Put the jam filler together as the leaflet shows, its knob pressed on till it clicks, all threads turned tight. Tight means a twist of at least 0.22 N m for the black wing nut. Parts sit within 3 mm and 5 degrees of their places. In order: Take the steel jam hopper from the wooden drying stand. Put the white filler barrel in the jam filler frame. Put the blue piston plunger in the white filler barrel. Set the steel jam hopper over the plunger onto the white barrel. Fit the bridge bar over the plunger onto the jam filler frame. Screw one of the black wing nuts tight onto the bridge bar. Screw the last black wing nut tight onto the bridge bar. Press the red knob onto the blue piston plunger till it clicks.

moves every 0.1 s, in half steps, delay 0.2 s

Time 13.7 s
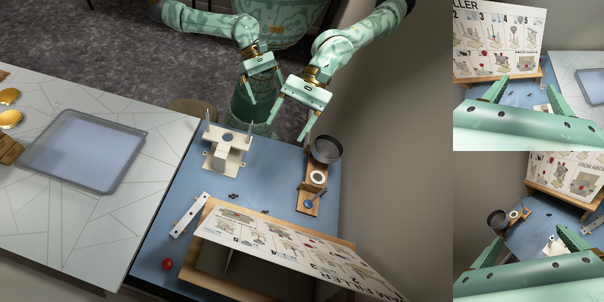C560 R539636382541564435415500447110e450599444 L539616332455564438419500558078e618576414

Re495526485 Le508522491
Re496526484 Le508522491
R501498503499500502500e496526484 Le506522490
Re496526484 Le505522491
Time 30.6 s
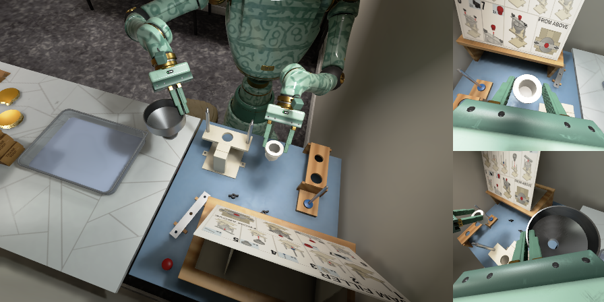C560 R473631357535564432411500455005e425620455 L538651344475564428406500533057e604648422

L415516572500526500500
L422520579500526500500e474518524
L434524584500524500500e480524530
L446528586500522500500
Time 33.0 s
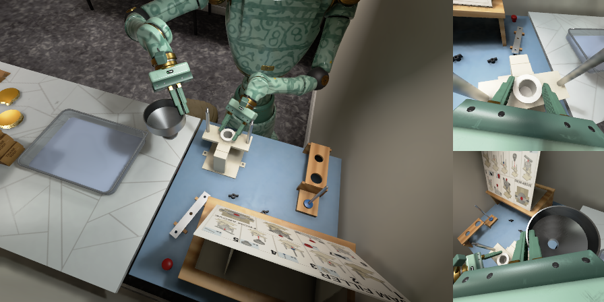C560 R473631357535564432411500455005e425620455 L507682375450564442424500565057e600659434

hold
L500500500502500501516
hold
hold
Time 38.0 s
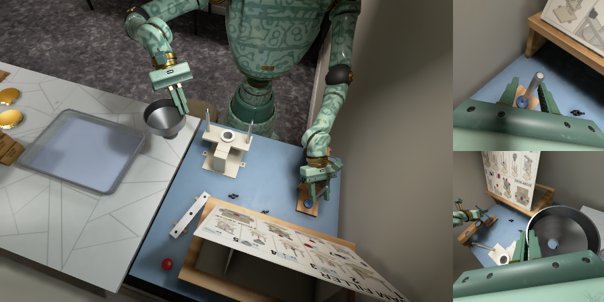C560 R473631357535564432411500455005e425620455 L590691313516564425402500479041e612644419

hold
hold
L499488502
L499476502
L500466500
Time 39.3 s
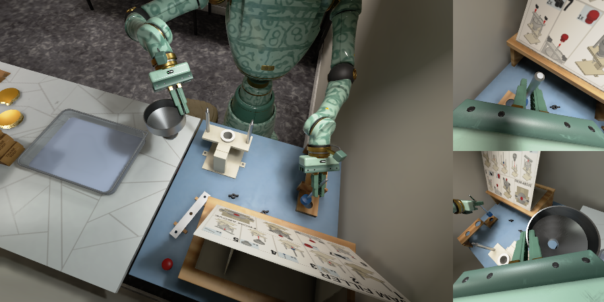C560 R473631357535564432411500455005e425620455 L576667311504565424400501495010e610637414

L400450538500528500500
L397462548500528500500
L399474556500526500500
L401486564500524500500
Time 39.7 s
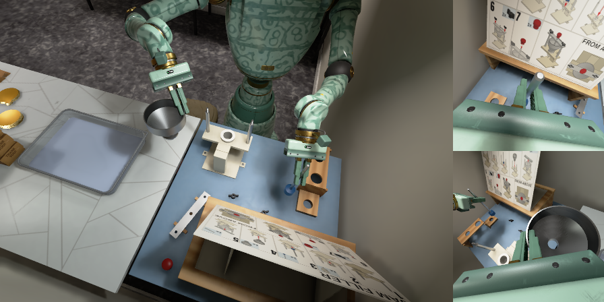C560 R473631357535564432411500455005e425620455 L558656316490564424401500513010e606635414

L403492568499524502500
L406496572499524502500
L409496578500524500500
L413494583500526500500
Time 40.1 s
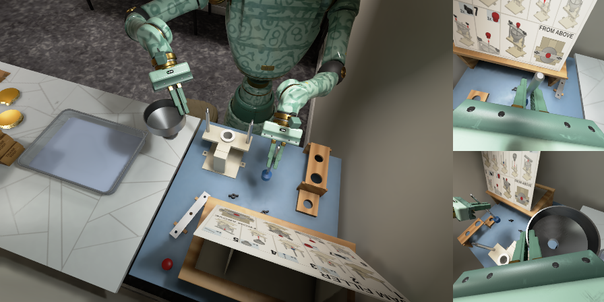C560 R473631357535564432411500455005e425620455 L537653328477564427405500530010e600637416

L419492589502528501500e473522521
L426490593502526501500
L434488598500524500500
L447484601500522500500
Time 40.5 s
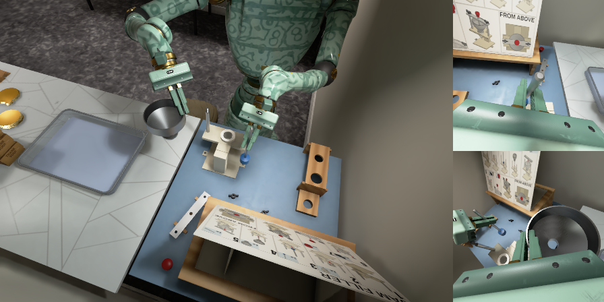C560 R473631357535564432411500454005e425620455 L516652347462564434413500550010e593643421

L459482599500520500500
L475484581500516500500
L489488557500510500500
L497494528
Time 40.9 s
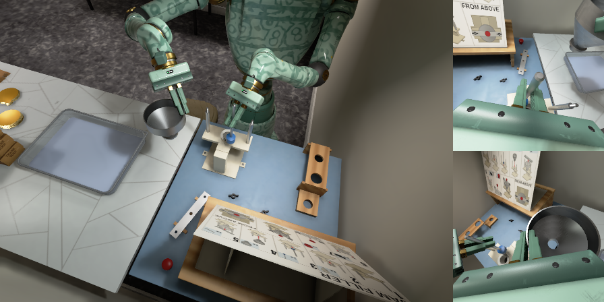C560 R473631357535564432411500454005e425620455 L506649367452564440422500562010e591647425

hold
hold
hold
hold
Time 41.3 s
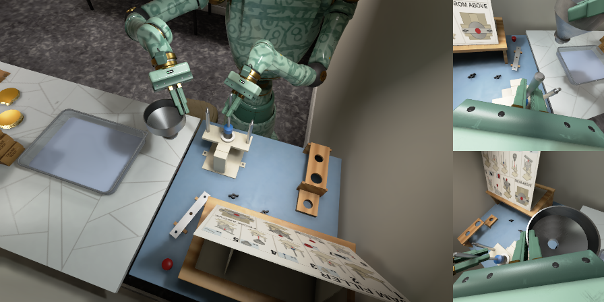C560 R473631357535564432411500455005e425620455 L505648372451564441423500564010e591648426

hold
hold
L503498502
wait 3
L502516501502502501500
L502530501
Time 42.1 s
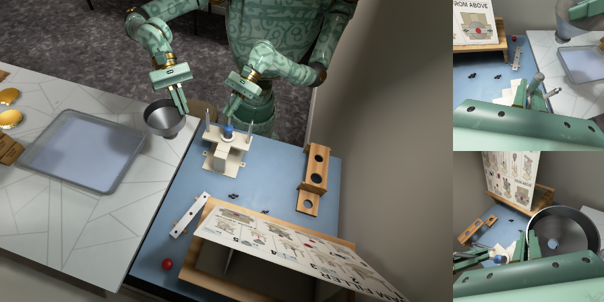C560 R473631357535564432411500455005e425620455 L505648372451564441423500564010e591648426

L502534501
L501526503
L501524503e503514511
L501526503
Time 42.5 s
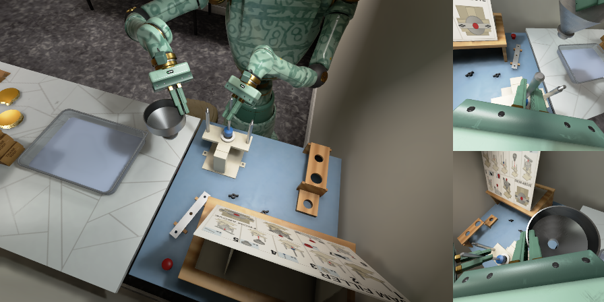C560 R473631357535564432411500455005e425620455 L505653372450564442424499565010e593650427

L502532501
L502546501
L500552500
L500548500
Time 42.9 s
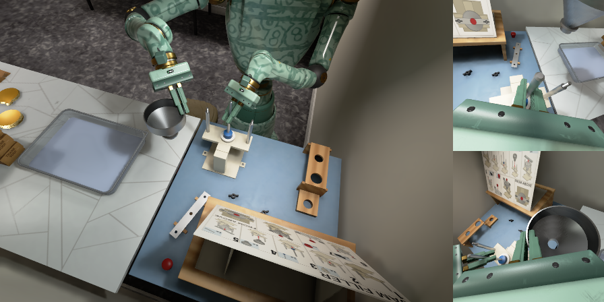C560 R473631357535564432411500455005e425620455 L505658372450564441424500565010e595653429

L500540500
L502534501
L502524501
hold
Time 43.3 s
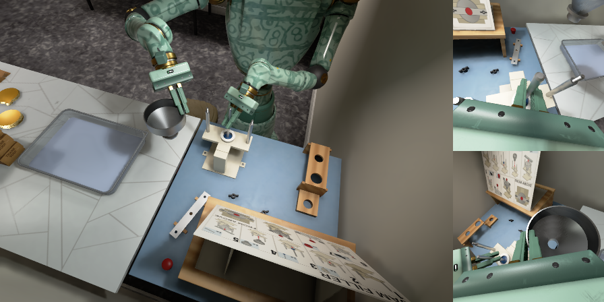C560 R473631357535564432411500455005e425620455 L505665372450564442424500565010e596654430

L502506501
L502502501
L502500501
hold
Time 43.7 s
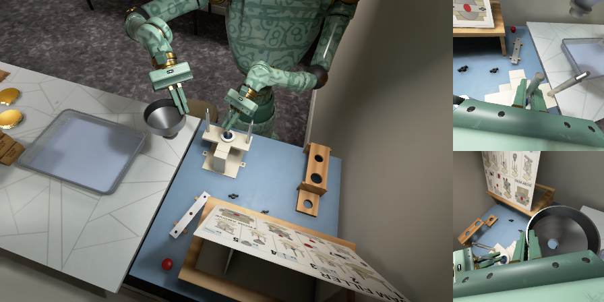C560 R473631357535564432411500455005e425620455 L505667372450564441424500565010e596654430

hold
L502500501500500500531
hold
hold
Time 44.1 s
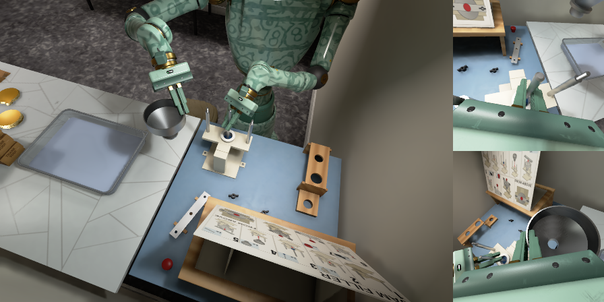C560 R473631357535564432411500455005e425620455 L505667372450564442424500565028e597654430

hold
L505492508
L513478517
L526462530
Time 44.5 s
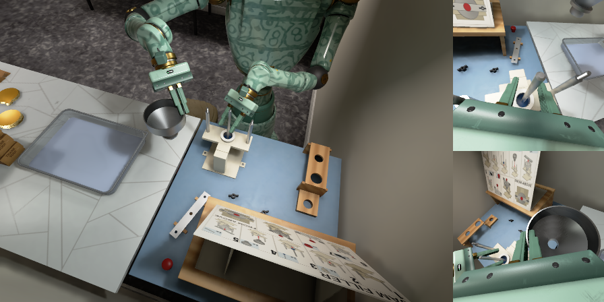C560 R473631357535564432411500455005e425620455 L505667372450564442424500565041e597654430

L535448542
L536434538500498500500e501508510
L527424521e483496501
R510492506500502500500 L520424491501496498500
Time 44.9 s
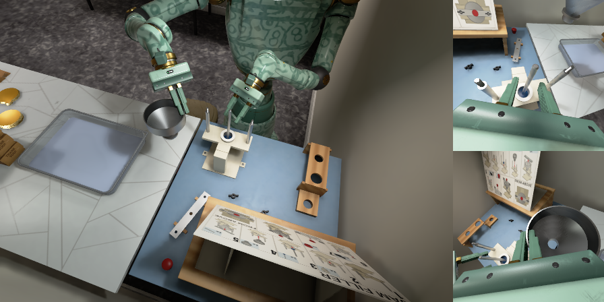C560 R473631357535564432411500454005e425620455 L511658379450564442424500565041e599656431

R530482513500506500500 L521434457
R554470523499508502500 L530452430500496500500
R577460535499512502500 L546470411500496500500
R589460542499514502500 L554484402498496499500
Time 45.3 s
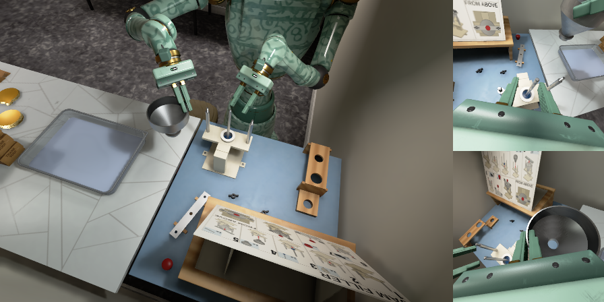C560 R479628359532564430409500458005e425619453 L516643373452564441422500563041e597651427

R595466543499514502500 L558494399e535472469
R598476542500514500500 L557504401500496500500
R602486545500514500500 L556516403
R602496545499514502500 L552534410499496502500
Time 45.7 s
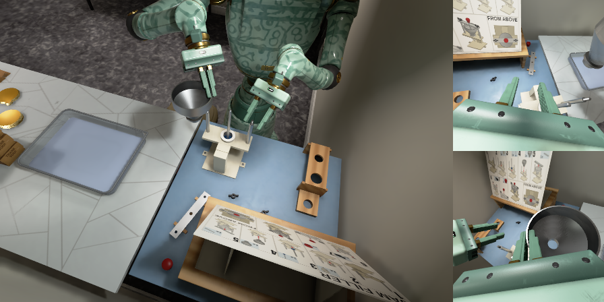C560 R495622367525564428406500467005e428618446 L527642355453565440421500562041e603646421

R598506542499512502500e566500425 L547554421497496501500
R583512536497510501500 L537560443498496499500
R561512527498508499500 L520554467
R534506518 L507538488
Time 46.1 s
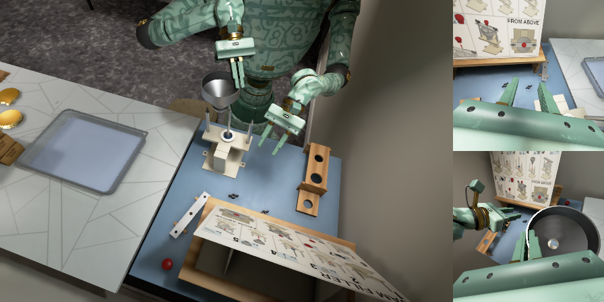C560 R517622376517564425403500477005e443617428 L537651336455565439419500559041e609642418

R514502511 L501518498
R502500504 L501504503499498502500
hold
L502500501500500500500
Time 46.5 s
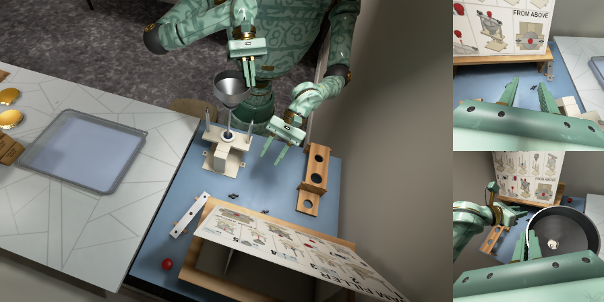C560 R522623379517564425402500479005e447616425 L538656334455564438419500559041e610643418

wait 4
L499498502
hold
hold
hold
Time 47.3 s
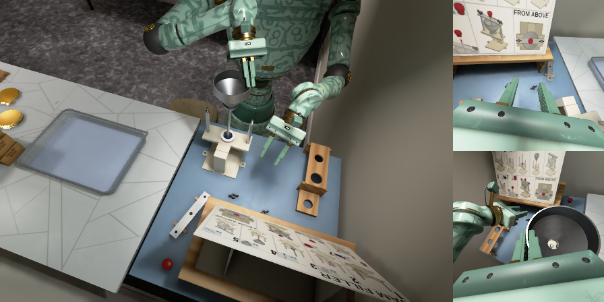C560 R522624378517564425402500479005e447616425 L538656334455564438419500559041e610644418

R501518498503500502500
R501540494507500504500
R500564493 L499500502
R499580497
R499590502500502500500
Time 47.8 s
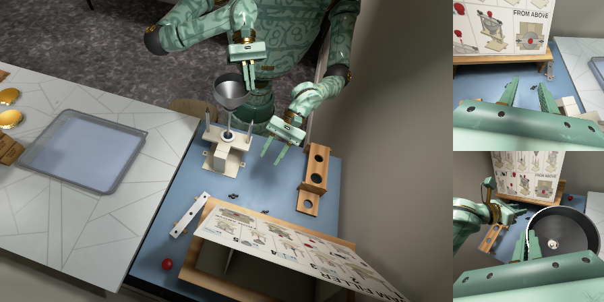C560 R522628378516566427402500479005e447618425 L538656334455564438419500559041e610643418

R499592502
R499588502
R499580502
R499562502
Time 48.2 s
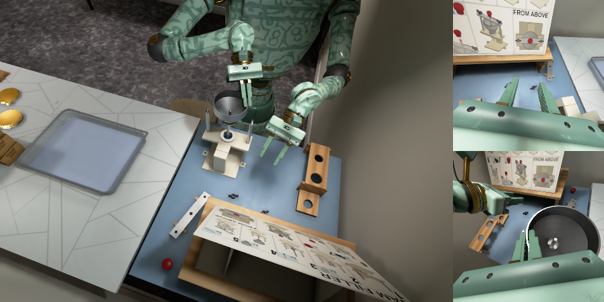C560 R522646377516567427402500479005e446630431 L538656334455564438419500559041e610644418

R499542502
R499518502
R501504503
hold
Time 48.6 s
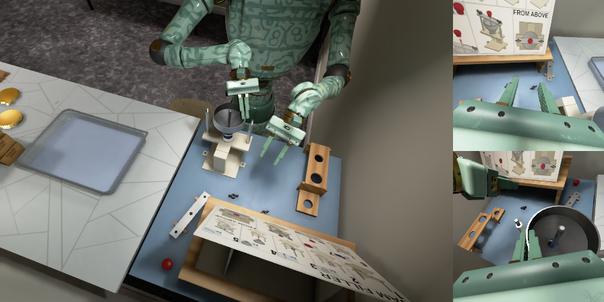C560 R522659377516566427402500479005e445636436 L538656334455564438419500559041e610644418

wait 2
R499506502
R499516502
R499522502
R501520503
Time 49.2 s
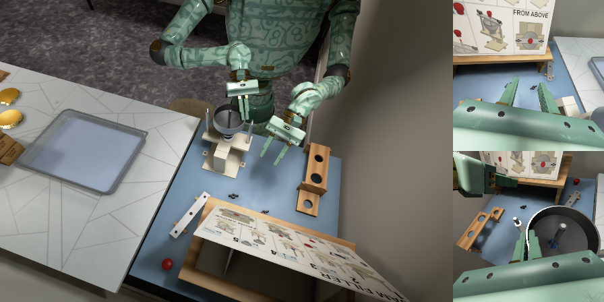C560 R522661377516567427402500479005e445637437 L538656334455564438419500559041e610644418

R499520502
R499518502
R499510502502500501500
hold
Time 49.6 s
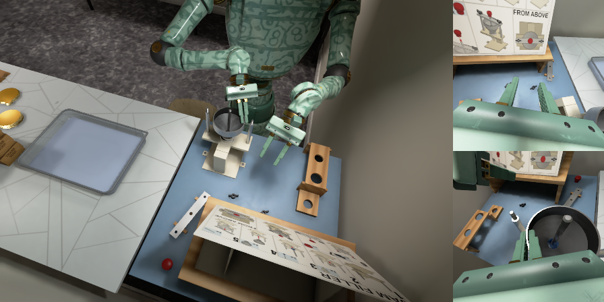C560 R522666378516567427402500479005e445639439 L538656334455564438419500559041e610644418

hold
R499502502500500500517 L500498500500500500510
hold
hold
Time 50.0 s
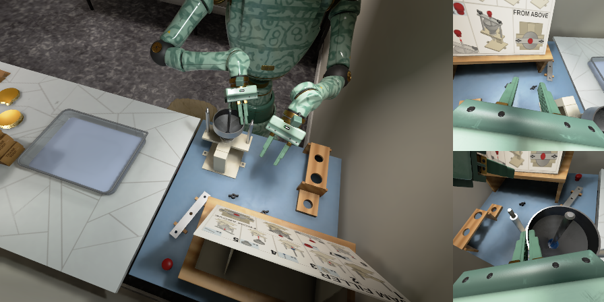C560 R522666378516567427402500479005e445639439 L538656334455564438419500559041e610644418

hold
R502496501 L501496503
R502482501 L501474503
R502466501 L501446505e493486491
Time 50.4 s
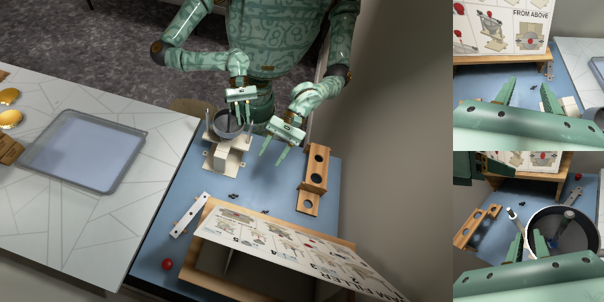C560 R522667378516567427402500479022e445639439 L538656334455564438419500559051e610643418

R499448502 L503414514e492478486
R497434501 L507396523
R481420493500502500500 L511392537
R463410485500506500500e482454487 L516396547
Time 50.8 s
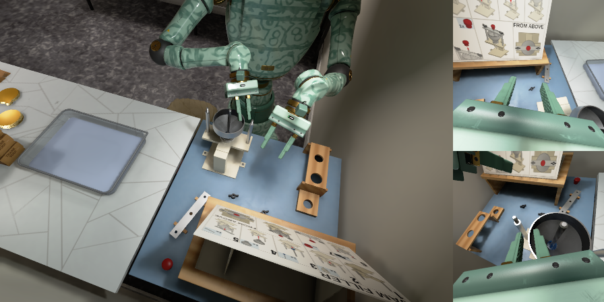C560 R521659378516567427402500479022e445637437 L539643336455564438419500559051e609641417

R443408478500506500500e471448499 L518406560
R434412474498506499500 L519418565
R430414472498506499500 L517440557
R430416472497506501500 L513460540
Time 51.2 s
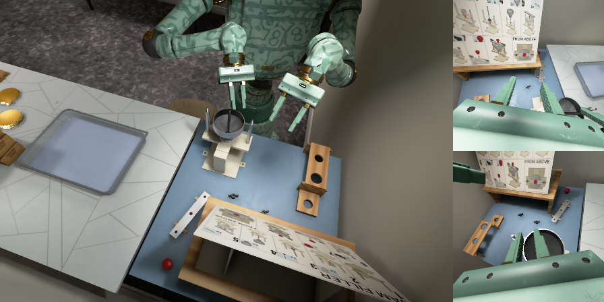C560 R513641374513567427402500482022e442628434 L542623346455564438419500559051e610636413

R428420468499508502500 L507480523
R422428467500508500500
R415438463498506499500
R407450461498506499500
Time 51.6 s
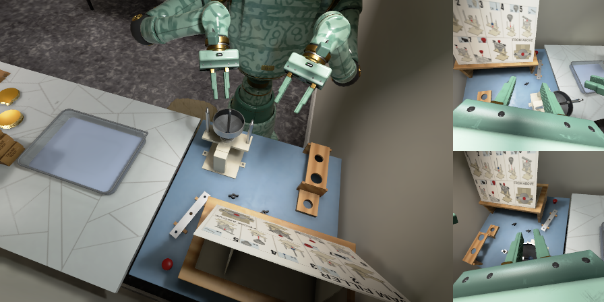C560 R498624367509566425401500487022e434616438 L544616353455564438419500559051e612634412

R404462459498508499500
R400472456498508499500
R398486455498508499500
R397496457497508501500
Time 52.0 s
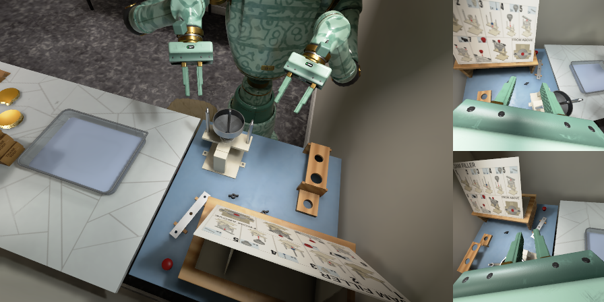C560 R478615358506565425400500492022e429611443 L544616353455564438419500559051e612633412

R399504458497508501500
R407508461498506499500
R428510468500506500500
R452510478
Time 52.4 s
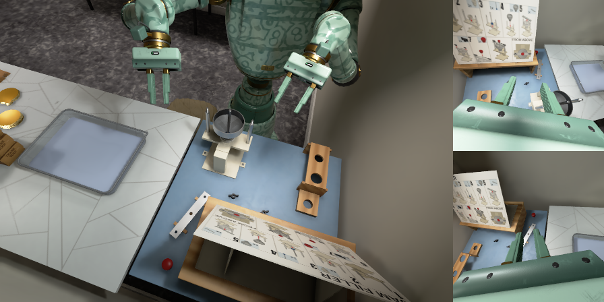C560 R455614348502565424400501498022e426611448 L544616353455564438419500559051e612633412

R478506489
hold
hold
hold
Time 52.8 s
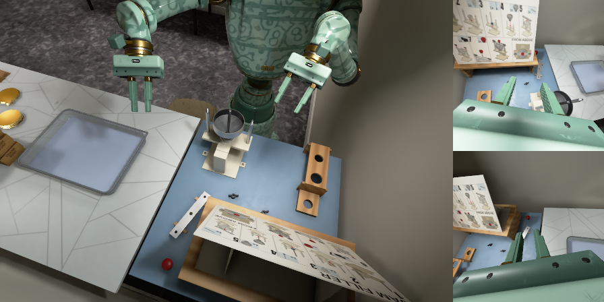C560 R448616345501565424400500499022e426611448 L544616353455564438419500559051e612633412

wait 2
R499500502 Le493504500
R500504500 L500498500
R500510500e500514500 L500498500e494504494
R500514500e498518499 Le496504491
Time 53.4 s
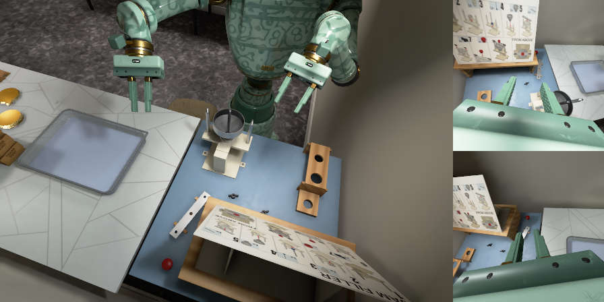C560 R448616345500565424400500499022e426612448 L544616353455564438419500559051e611634412

R502518501e498520499 L501498503e496508488
R500520500e497522498 Le494506487
R502524501e497526498 Le495508485
R500528500e496528500 L500496500e494508483
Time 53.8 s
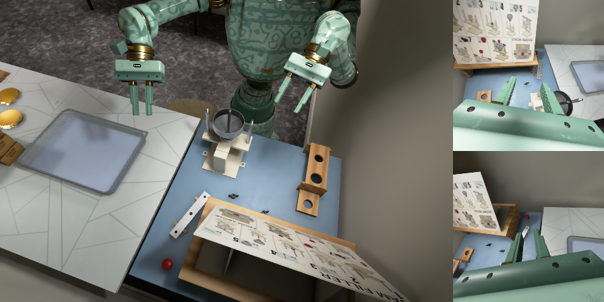C560 R448620345500565424400500499022e426614448 L544616353455564438419500559051e610635411

R500530500e496530500 Le492508481
R500532500e495534497 Le493510480
R501536503e495538497 Le492510479
R501538503e494540499 Le493510477
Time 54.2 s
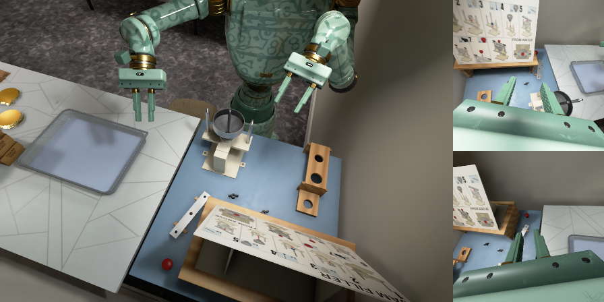C560 R448626345500565424400500499022e425620447 L544616353455564438419500559051e609637407

R500540500e494540499 Le494508475
R500542500e493542496 Le494508475
R500544500e494544499 Le494508475
R500546500e494542499 Le497506475
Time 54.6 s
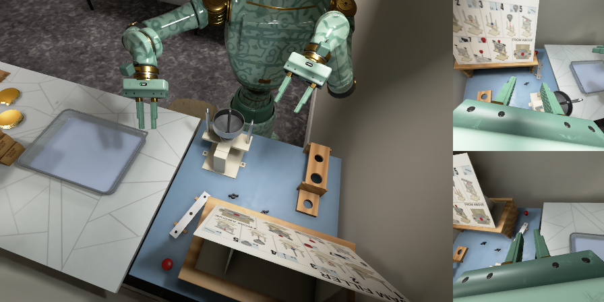C560 R448636345500565424400500499022e424631447 L544616353455564438419500559051e608640402

R502546501e494542499 Le498504476
R502546501e493542500 L502498501e500502477
R499546502e493540500 Le500502477
R499546502e493540500 Le500502477
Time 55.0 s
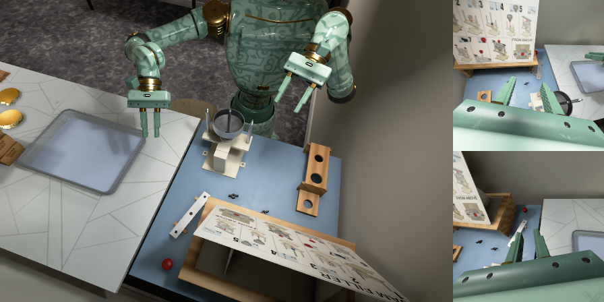C560 R448646344500565424400500499022e422640446 L544615353455564438419500559051e607641397

R500544500e492540498 Le502500478
R500542500e492540498 Le502500478
R501542503e492542498 Le503500479
R499540502e492540498 Le502498480
